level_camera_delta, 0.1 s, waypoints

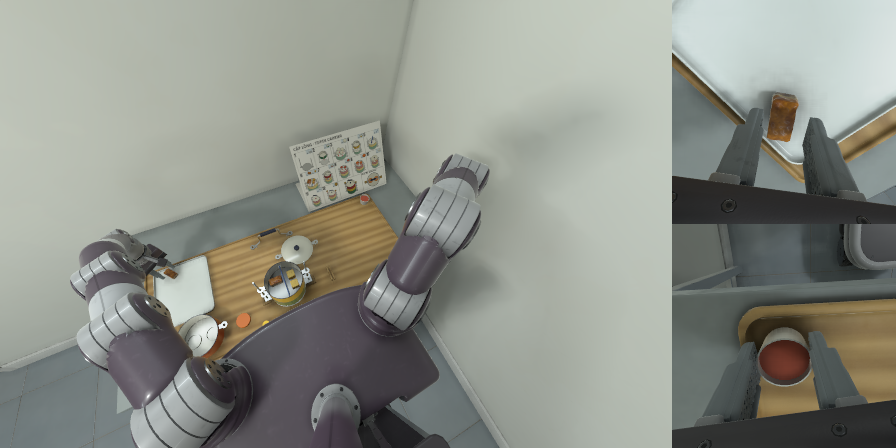R 280 853 363, 0 100 -1, -85 0 -53, 43. L -637 821 309, 1 100 0, -44 0 -90, 36. Base. Camera 887, 0 85 53, 100 0 0

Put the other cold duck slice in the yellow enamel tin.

R500500500501500501497 L500529500500501500500 B500499500
